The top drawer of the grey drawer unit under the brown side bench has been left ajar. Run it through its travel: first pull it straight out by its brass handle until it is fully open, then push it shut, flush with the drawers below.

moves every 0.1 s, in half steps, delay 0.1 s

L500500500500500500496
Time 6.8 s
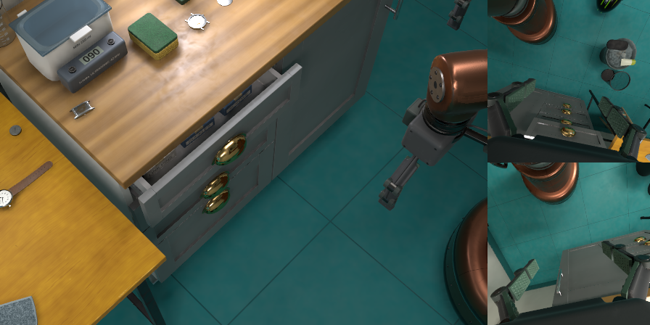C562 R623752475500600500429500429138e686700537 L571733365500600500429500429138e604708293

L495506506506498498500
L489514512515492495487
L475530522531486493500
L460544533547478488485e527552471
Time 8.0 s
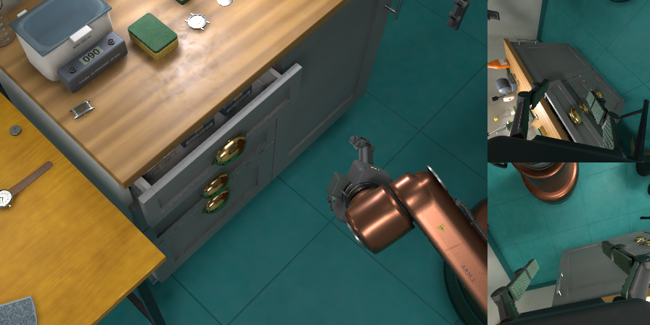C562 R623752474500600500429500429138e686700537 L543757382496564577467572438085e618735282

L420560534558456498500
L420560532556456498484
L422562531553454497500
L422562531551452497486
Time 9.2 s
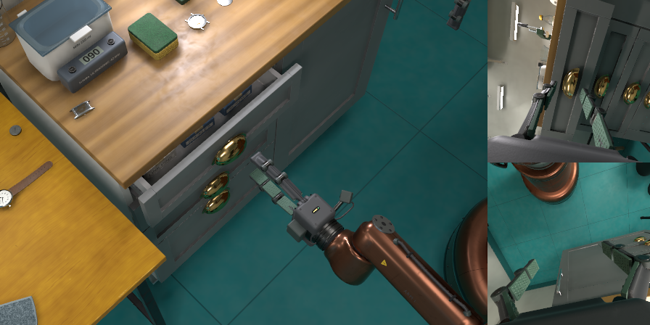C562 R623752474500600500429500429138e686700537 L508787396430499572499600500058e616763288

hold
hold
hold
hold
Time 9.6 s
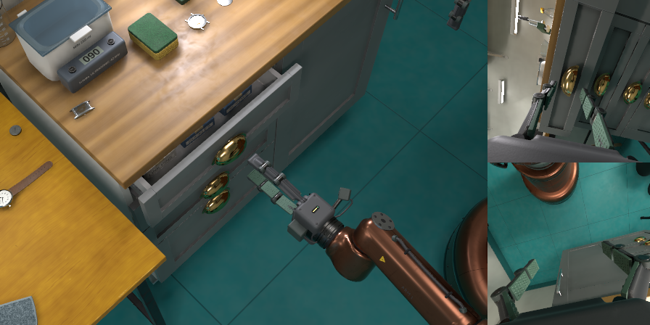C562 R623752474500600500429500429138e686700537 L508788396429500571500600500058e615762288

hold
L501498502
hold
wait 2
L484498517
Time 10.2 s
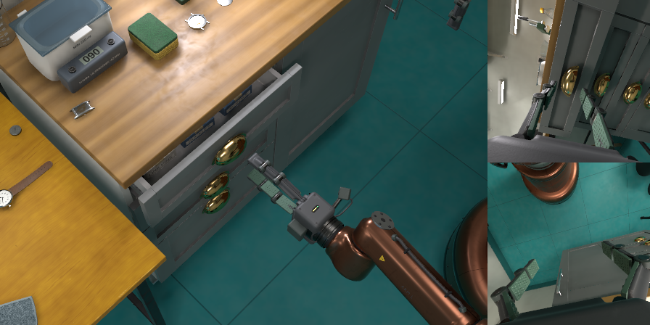C562 R623752474500600500429500429138e686700537 L507788396429500571500600500058e614761288

L466496535500500500497
L452496550
L450498550
L461498538
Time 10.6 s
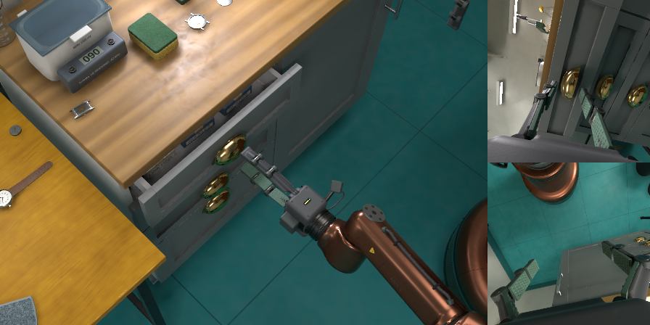C562 R623752475500600500429500429138e686700537 L503788401430499571500600500055e607760292

L476498526500500500460
L491498511499500498460
L495498506499500498460
L498500501498500501460
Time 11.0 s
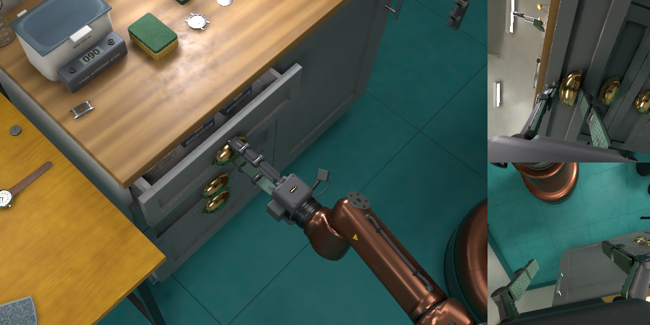C562 R623752474500600500429500429138e685700537 L497787407429499571500600501044e600759296

L500500500498500501465
hold
L500498500500500500500
hold
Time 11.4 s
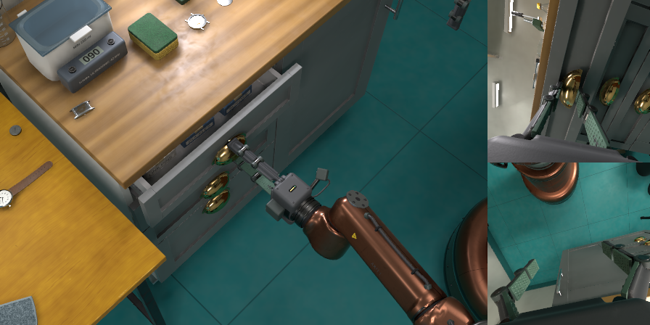C562 R623752474500600500429500429138e686700537 L497788407430500571500600500032e599758296

hold
L514498485
L529498471
L553498447
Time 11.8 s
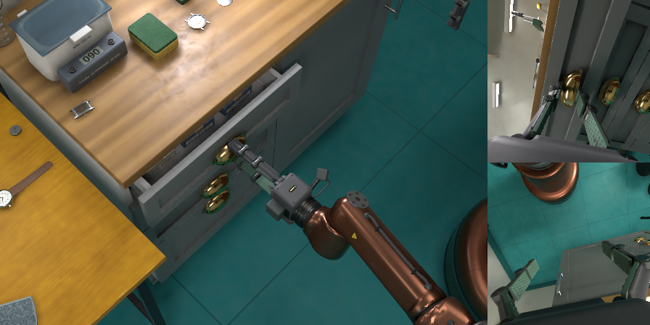C562 R623752475500600500429500429138e686700537 L498788406430500571500600500032e602758295

L571498431
L583498419
L586498416
L586498416
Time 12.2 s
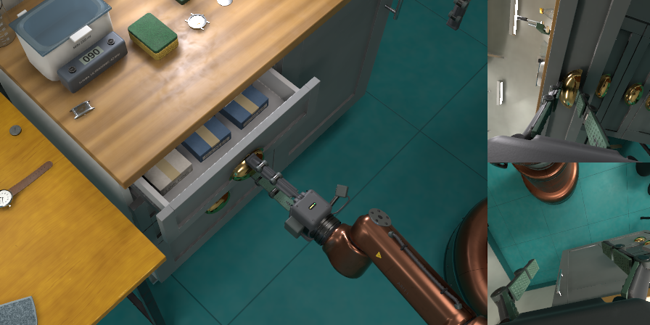C562 R623752474500600500429500429138e685700537 L510788394430500571500600500032e621762286

L586498416
L585498414
L587498414e672582524
L587498414e664576541
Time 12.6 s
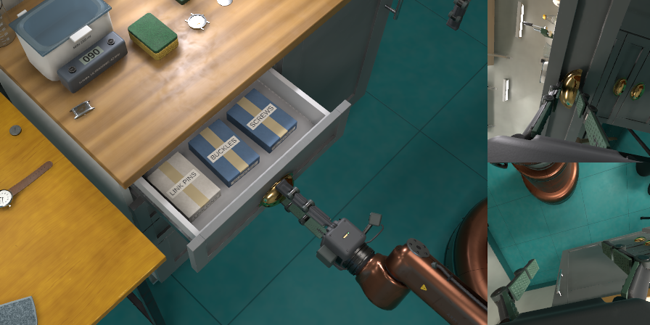C562 R623752474500600500429500429138e686700537 L525788379431500572500600500032e651776286

L587498414e651558547
L585498414e637540549
L584498417e622524547
L581498420e609510543
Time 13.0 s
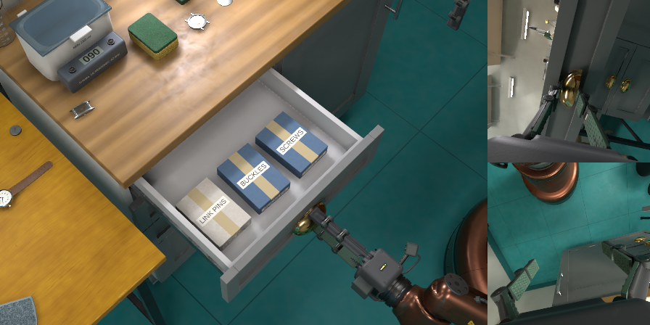C562 R623752475500600500429500429138e686700537 L541788363430500572500600500032e677786295

L574498426e590502538
L562498440e572498531
L549498452e552494522
L534498467e539492513
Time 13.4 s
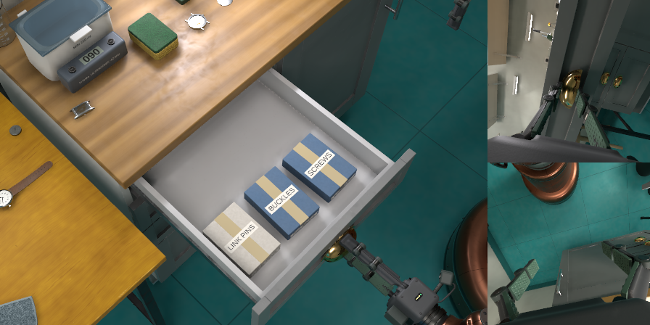C562 R623752474500600500429500429138e686700537 L554788350430500572500600500032e690787301

L524498476
L513498488
hold
hold
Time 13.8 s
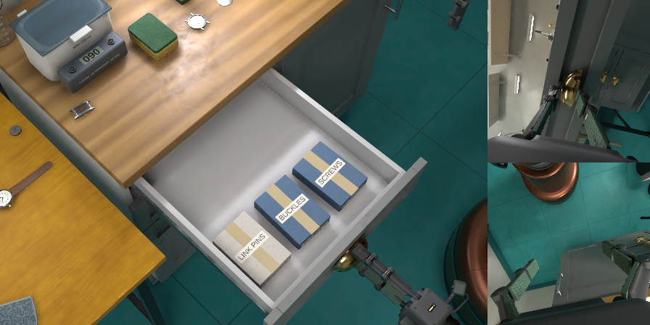C562 R623752475500600500429500429138e686700537 L556788348430500571500600500032e692786302

R504498499 L497498505
L481498520
L455498545
L430498568
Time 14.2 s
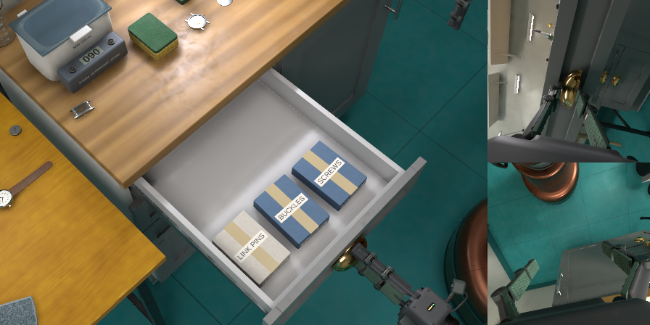C562 R623751474500600500429500429138e685700537 L554788350430500571500600500032e690787301

R498502501 L413498586e402492452
R498500501 L408498592e384480445
L407498594e366466441
L408498592e351448442
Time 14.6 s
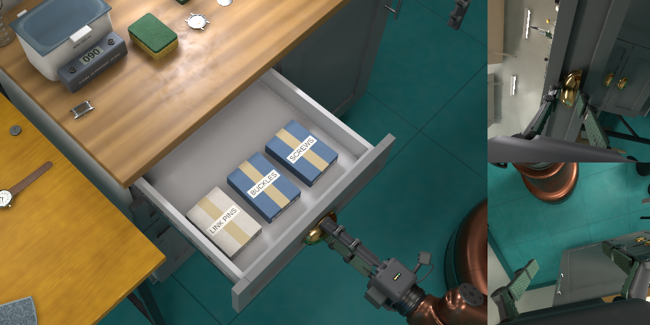C562 R623752474500600500429500429138e686700537 L538788366429500570500600500032e670783292

L408498592
L408498592
L408498592
L406498592e315420509
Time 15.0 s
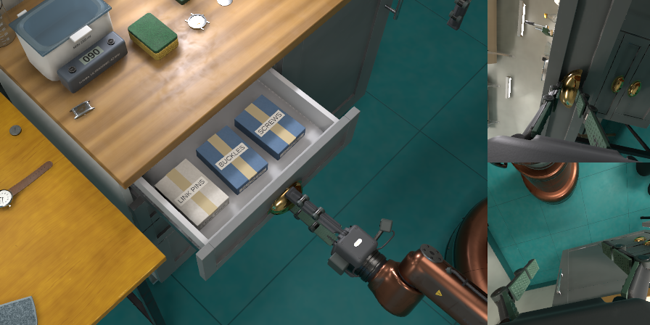C562 R623752474500600500429500429138e686700537 L522788382428500570500600500032e638765282

L407498594e333450535
L405498595e348468551
L407498594
L408498592
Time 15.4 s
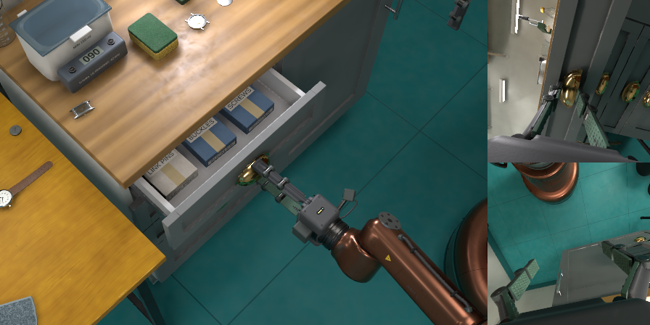C562 R623752474500600500429500429138e685700537 L505788399428500570500600500032e609757290

L415498586
L425498576
L437498562
L451498548
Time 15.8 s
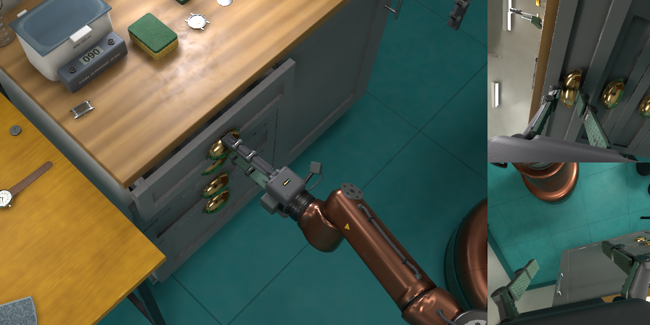C562 R623752474500600500429500429138e686700537 L491788413429500570500600500032e591756302

L465498535
L476498524
L489498512
hold
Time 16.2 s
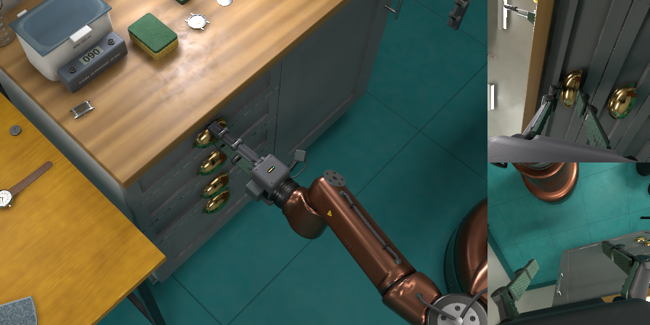C562 R623751474500600500429500429138e685700537 L487788418429500570500600500032e587757306

hold
L495498504
hold
L495498504500500500526
hold
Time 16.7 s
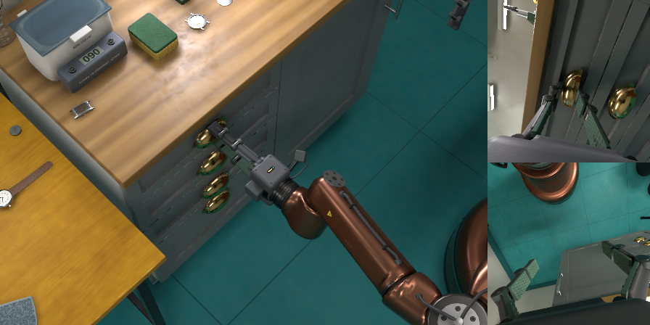C562 R623752474500600500429500429138e686700537 L486788418429500571500600500033e587757306

L498498501
L507498494
L513498488500500500518
R502500499 L526500476
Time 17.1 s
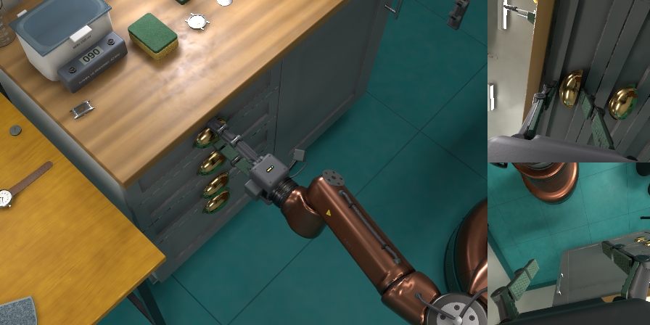C562 R623752474500600500429500429138e686700537 L486787418429500571500600500060e587757307

L543500460500500500506
L564500440
L576498425
L572498427
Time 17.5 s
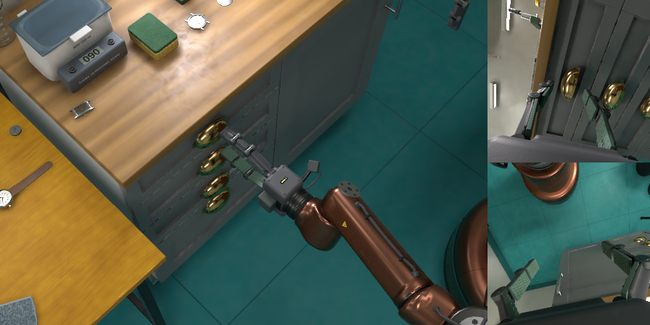C562 R623752474500600500429500429138e686700537 L495788410429500571500600500070e593755300

L558498441e580518452
R500498500 L534498465
hold
hold
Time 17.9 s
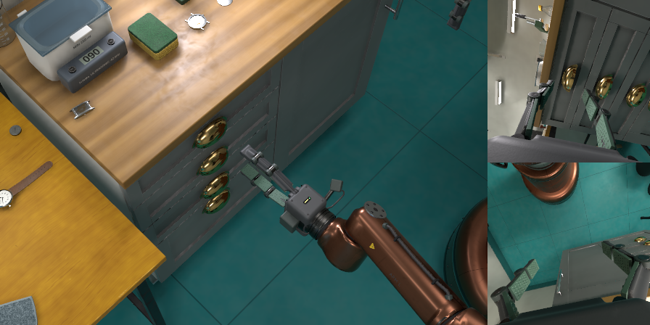C562 R623752475500600500429500429138e686700537 L504788400429500571500600500070e607756291

L502498501
hold
hold
hold
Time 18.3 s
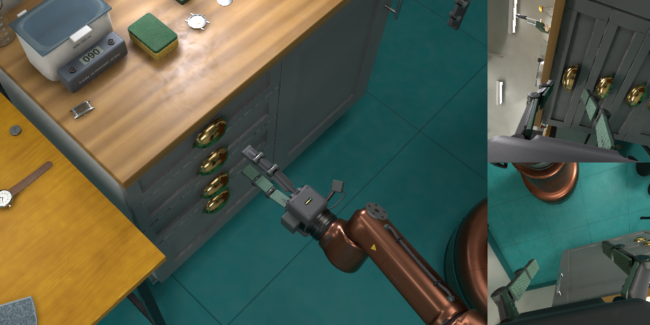C562 R623752474500600500429500429138e686700537 L504787400429500571500600500070e607756291

L500500500
hold
hold
hold
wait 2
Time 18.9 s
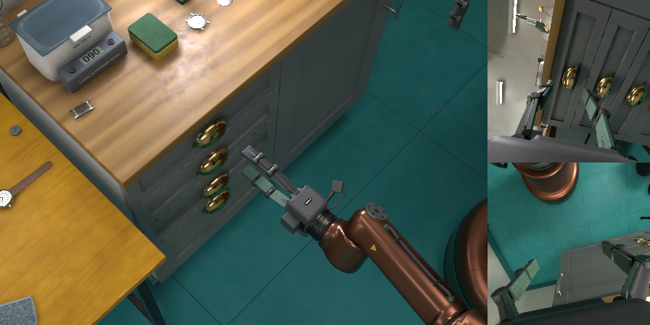C562 R623752474500600500429500429138e686700537 L504788400429500571500600500070e607757291

hold
hold
hold
hold
